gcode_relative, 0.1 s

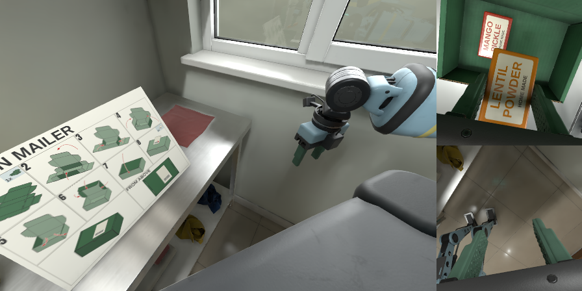R 346 -385 1023, 0 1 -100, 0 -100 -1, 60. L 120 656 1046, 8 5 -100, 59 -81 0, 55. Base. Head -22 45. Camera 146 -30 1392, 65 -27 -71, -38 -93 0

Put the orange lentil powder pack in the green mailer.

T2 G91 G1 X0.0 Y0.0 Z0.0 A0.2 B-0.1 C0.1 S47.3
